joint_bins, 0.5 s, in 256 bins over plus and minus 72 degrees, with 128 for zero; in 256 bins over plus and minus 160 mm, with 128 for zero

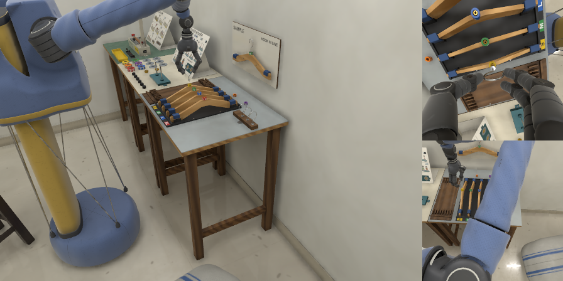R joints 111 19 -114 105 -70 17 13, 719 -2 1008, -3 0 -100, -95 32 3, 38, tips 0 -31 176, 15 32 178, -15 28 177. Torso joints 712. Base. Camera 152 -1672 1651, 32 78 -54, 91 -40 -4

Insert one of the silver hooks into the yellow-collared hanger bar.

126 128 127 128 129 126 128 39 128 128 128 128 128 128 128 128 128 128 128 128 128
